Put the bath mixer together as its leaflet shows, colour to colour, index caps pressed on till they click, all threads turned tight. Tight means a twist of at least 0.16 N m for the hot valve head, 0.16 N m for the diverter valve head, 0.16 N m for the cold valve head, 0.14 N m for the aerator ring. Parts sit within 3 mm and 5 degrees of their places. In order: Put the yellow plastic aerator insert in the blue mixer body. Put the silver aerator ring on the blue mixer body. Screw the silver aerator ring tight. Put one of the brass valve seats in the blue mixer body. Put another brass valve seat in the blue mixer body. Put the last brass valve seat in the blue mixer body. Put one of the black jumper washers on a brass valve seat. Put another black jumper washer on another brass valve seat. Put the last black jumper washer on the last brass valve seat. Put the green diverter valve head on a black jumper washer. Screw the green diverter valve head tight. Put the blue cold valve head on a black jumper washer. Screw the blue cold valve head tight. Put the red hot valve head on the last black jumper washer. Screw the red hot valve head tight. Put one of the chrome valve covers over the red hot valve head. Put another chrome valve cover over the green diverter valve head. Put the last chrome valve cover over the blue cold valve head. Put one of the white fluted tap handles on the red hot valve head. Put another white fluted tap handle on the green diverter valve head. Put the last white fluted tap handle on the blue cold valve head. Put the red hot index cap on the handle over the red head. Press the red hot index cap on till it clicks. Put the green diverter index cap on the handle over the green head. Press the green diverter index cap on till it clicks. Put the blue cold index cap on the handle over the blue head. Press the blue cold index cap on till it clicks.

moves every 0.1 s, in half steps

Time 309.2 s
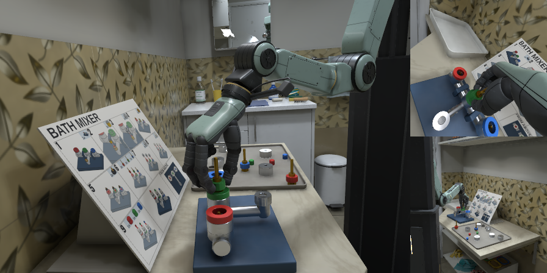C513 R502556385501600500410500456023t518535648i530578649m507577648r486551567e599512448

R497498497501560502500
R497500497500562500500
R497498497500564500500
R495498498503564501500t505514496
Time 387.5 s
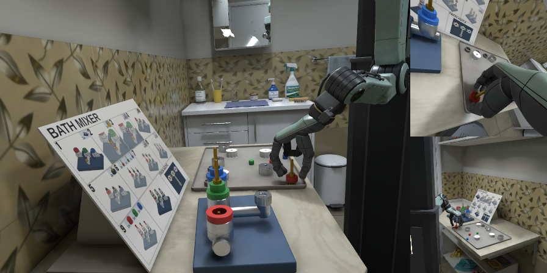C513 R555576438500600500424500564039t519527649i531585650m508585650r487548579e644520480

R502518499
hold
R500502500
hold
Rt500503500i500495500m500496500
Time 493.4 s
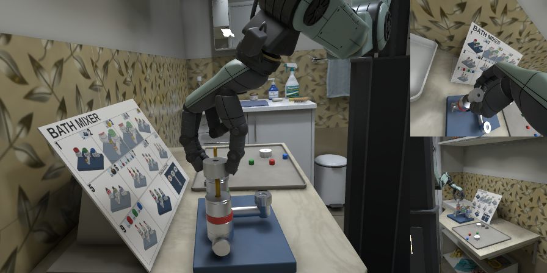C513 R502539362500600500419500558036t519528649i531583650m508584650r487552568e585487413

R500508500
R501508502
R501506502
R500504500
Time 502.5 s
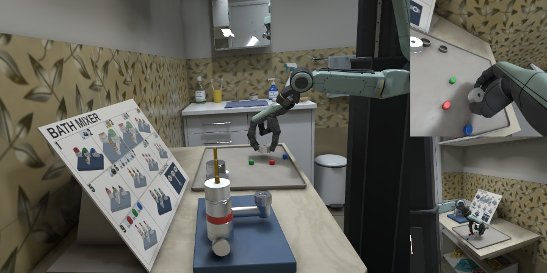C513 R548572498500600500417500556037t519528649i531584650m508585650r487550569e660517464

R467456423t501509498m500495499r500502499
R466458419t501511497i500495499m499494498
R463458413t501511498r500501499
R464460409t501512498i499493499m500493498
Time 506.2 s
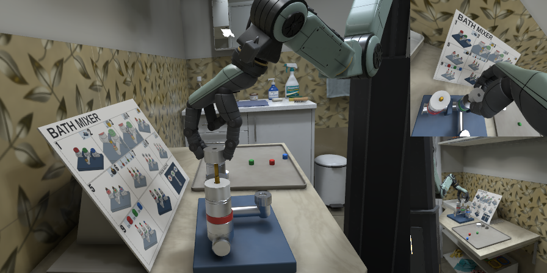C513 R502540384500600500415500552036t519528648i531583650m508584650r487552567e591502430

hold
R500502500
hold
hold
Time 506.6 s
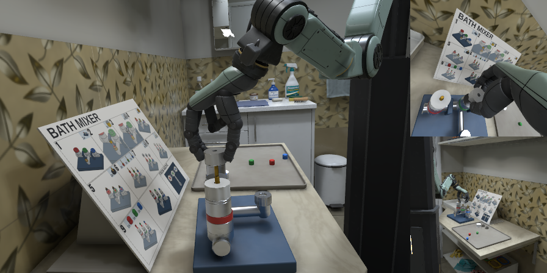C513 R502541384500600500415500552036t519528648i531583650m508584650r487552567e591502430

R500512500
R500524500
R500530500
R500528500
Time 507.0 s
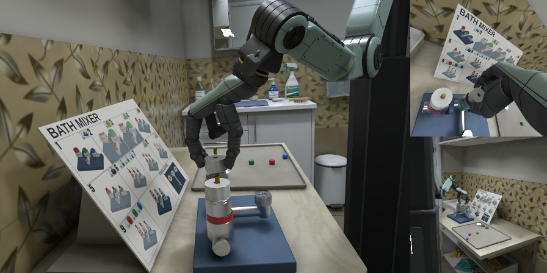C513 R502545384500600500415500552036t520528648i531583650m508584650r487552567e592502430

R500520500
R500510500t500506499m500496499
R500504500t500502500i500499500m500499500
Rt500499500i500501500m500501500
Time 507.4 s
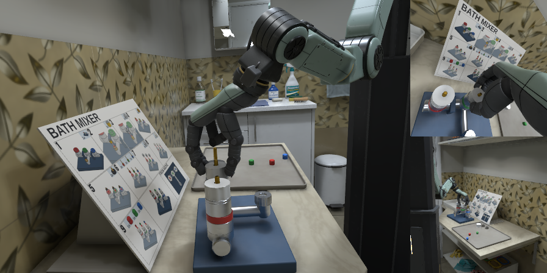C513 R502549384500600500415500552037t519527649i531584650m508585650r487552567e592503431

R500502500
Ri500501500m500501500
Rt500499500i500501500m500501500
Rt500497500i500503500m500503500
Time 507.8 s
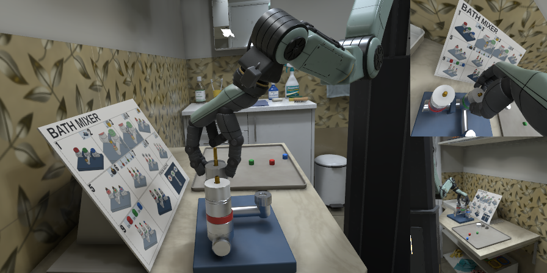C513 R502549384500600500415500552041t519526649i531585650m508586650r487552567e592503431

Rt500493500i500508500m500506500r500498504
Rt500495500r500497507
Ri500504500r500497508
Rr500499507
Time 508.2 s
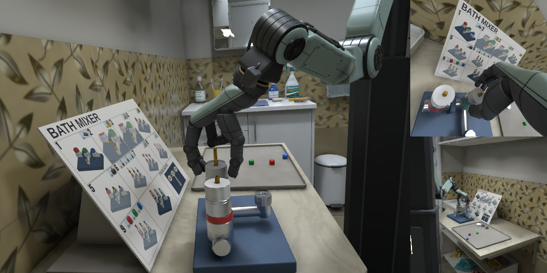C513 R502549384500600500415500552052t519521649i531593650m508592650r487548575e592503431

Rr500500505
Rr500500503
Rr500500502
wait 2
R501478502500508500500
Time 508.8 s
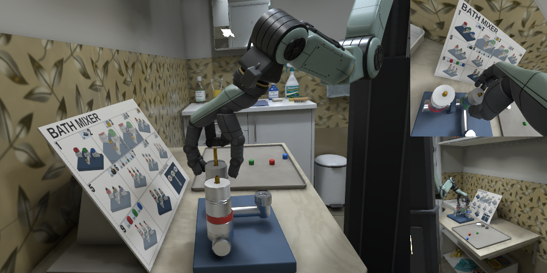C513 R502549384500600500415500552053t519520649i531593650m508592650r487549580e592503431

R501456506500516500500t500499500m501501500
R500444526500524500500
R502446551500532500500
R507466577500534500500
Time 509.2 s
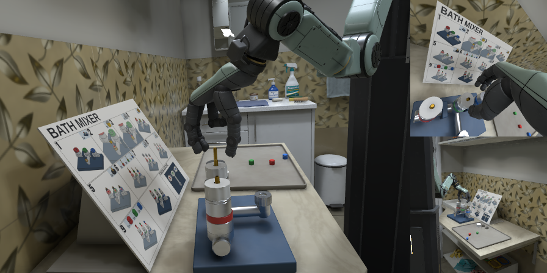C513 R502538390500600499426500567054t519520649i531593650m509593650r487549580e590501430

R508490596502534499500
R508508605502536499500
R507520603502536499500
R508528601501536497500
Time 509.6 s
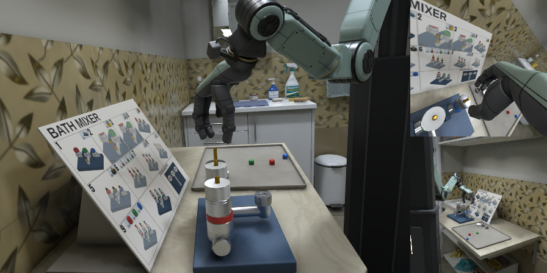C513 R504538412499600499446500584054t519520649i531593650m509593650r487549580e591505438

R510534600502534499500
R509536598502534499500
R508542596502536499500
R507546593502536499500
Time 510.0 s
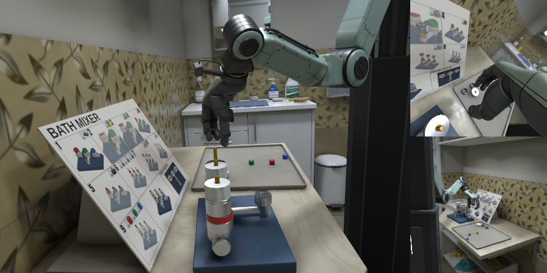C513 R506546434500600500471500596054t519520649i531593650m509593650r487549580e592509447

R507552588502534499500
R506556580500534500500
R507560569500534500500
R505558548502534499500
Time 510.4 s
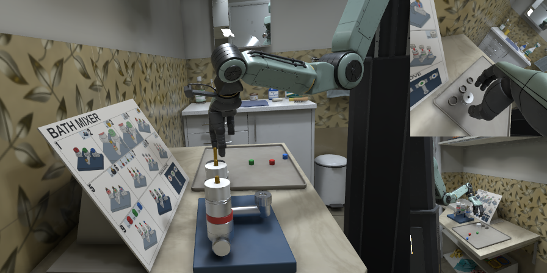C513 R507557450500600499494501600054t519520649i531593650m509593650r487549580e592510454

R502552530503534501500
R501540513501526502500
R502528504500518500500
R500512500500510500500
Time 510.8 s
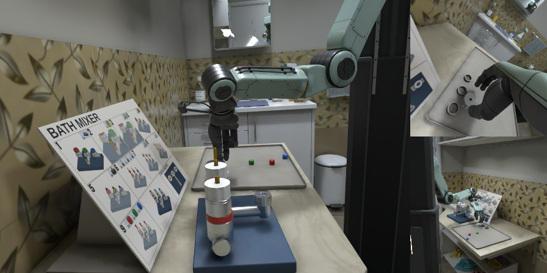C513 R508569456500600500518500598054t519520649i531593650m509593650r487549580e587508454

hold
R500500500
hold
hold
hold
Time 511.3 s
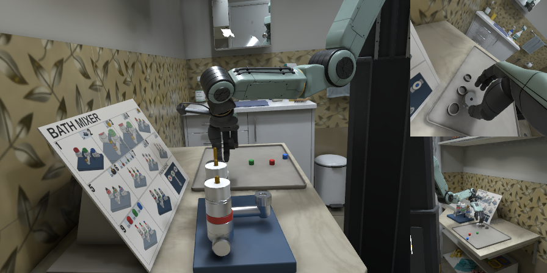C513 R508569456500600500519500598054t519520649i531593650m509593650r487549580e587508454

R499508498t500502500i500498499m500499499
R497518499t501506499i499496499m500497499r500500499
R497528499t500501500i500498500m500499500r500499500
R497532499500500500500i500501500r500500501
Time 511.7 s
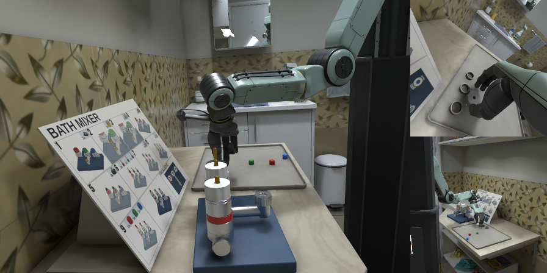C513 R507574456500600500519500598049t520522648i531590650m509591649r487548579e586507453

R500526500r500500501
R500518500i500501500
hold
Rm500499500
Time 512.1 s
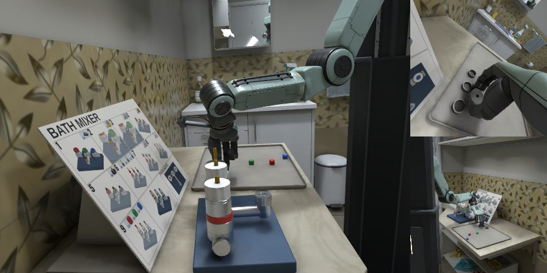C513 R507577456500600500519500598051t519521649i531591650m509591650r487548580e585507453

Rt500502500i500498500m500498500
R502502499t500505500i500495500m500495500
Ri500495500m500495500
Rt500504500i500495500m500495500
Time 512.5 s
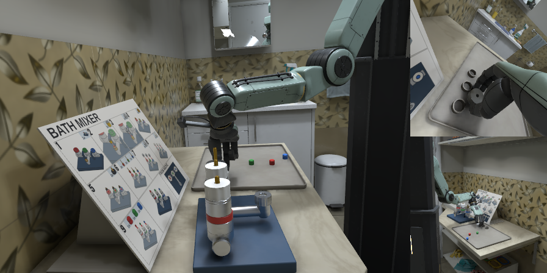C513 R507577455500600500519500598042t519525649i531586650m509586650r487548580e586507453

Rt500504500i500495500m500495500
Ri500496500m500496500
Rt500501500i500499500m500499500
Rt500506499i499498499m499498499r500500498
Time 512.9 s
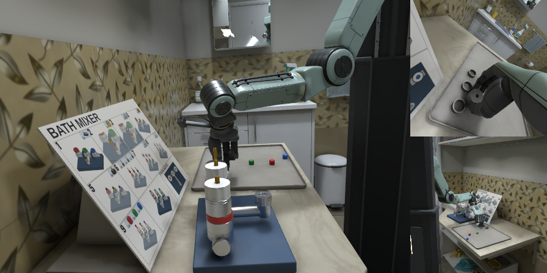C513 R507577455500600500519500598038t519526649i531584650m508584650r487548580e586507453

Rt501512498i499496499m499496499r500500496
Rt501512497i499495499m500495498
Rt501513497i500493499m500494498r500500496
Rm500493498r500500497
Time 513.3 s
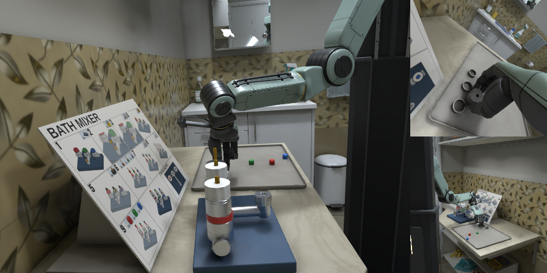C513 R507577455500600500519500598036t520528648i531584650m508583650r487548576e586507453

Rr500500497
Rr500501497
hold
R500498500500498500500r500501497
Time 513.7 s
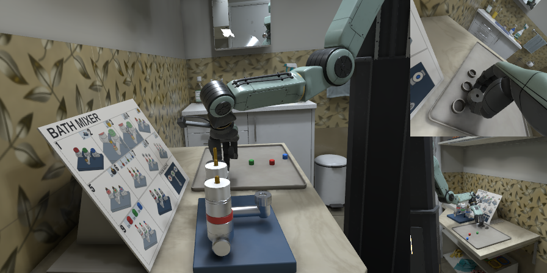C513 R507577455500600500519500598035t520528648i531583650m508583650r487549571e586507453

R499486494500492500500
R498472486500484500500t500512498r500501497
R496458471500474500500
R497446458500466500500
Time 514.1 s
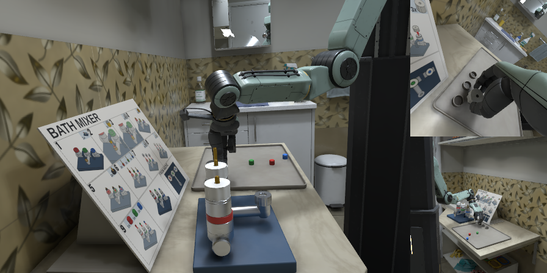C513 R507570451500600500504500600036t519528648i531583650m508583650r487551568e589508453

R497436447500462500500r500501499
R494430440500462500500
R492430436500462500500
R493432433500462500500
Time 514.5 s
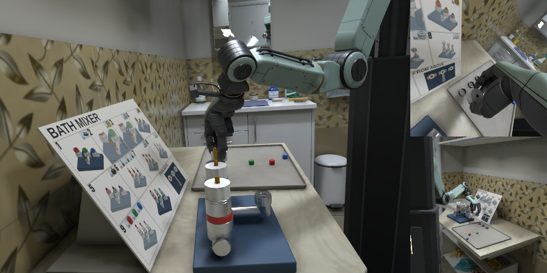C513 R505555437500600500474500597035t519528648i531583650m508583650r487551567e593510449

R493432433500464500500
R493432431500464500500
R492434430500462500500
R494438429500462500500
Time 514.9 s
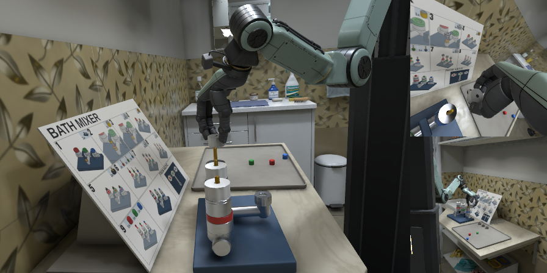C513 R504541424500600500450500587035t519528648i531583650m508583650r487551567e592508444

R494444429500462500500
R493456433498462501500
R494482446497462499500
R496506460499464498500
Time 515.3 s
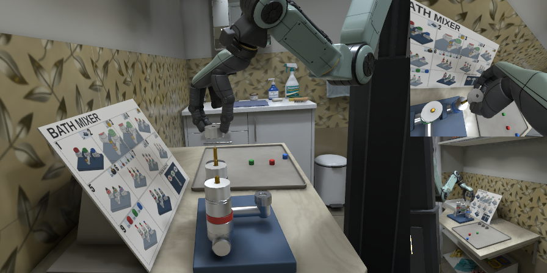C513 R503533408500600500425500566035t519528648i531583650m508583650r487551567e592506439

R498518479500472500500
R499520494498480501500
R500514500498490501500
hold
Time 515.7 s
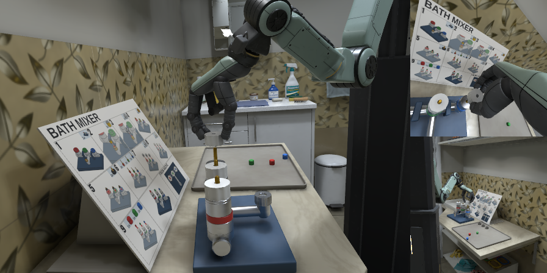C513 R503536406500600500417500556035t519528648i531583650m508583650r487551567e595508441

hold
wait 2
R501500502
hold
hold
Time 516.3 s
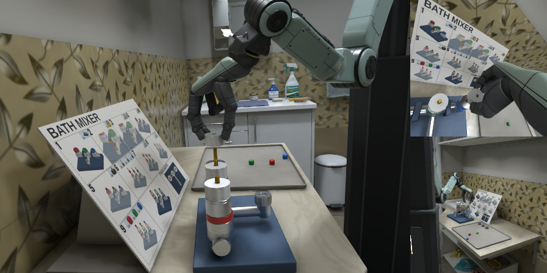C513 R503536406500600500417500556035t519528648i531583650m508583650r487551567e595508441

hold
R500504500
R498510501
R498510501
R500508500
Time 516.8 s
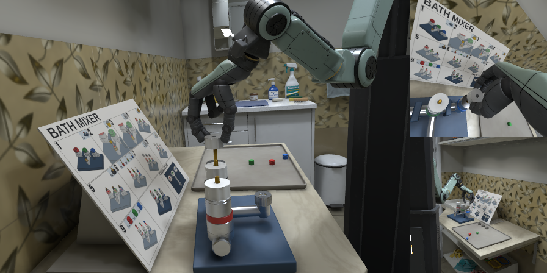C513 R502538406500600500417500556035t519528648i531583650m508583650r487551567e595508442

R500508500
R500508500
hold
hold
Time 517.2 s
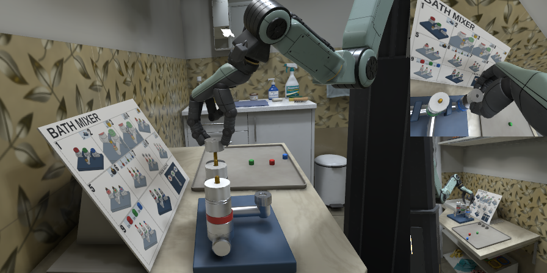C513 R502539406500600500417500556035t519528648i531583650m508583650r487551567e595509442

hold
R500512500
R500526500t502513497i498493498m500494498
R500532500
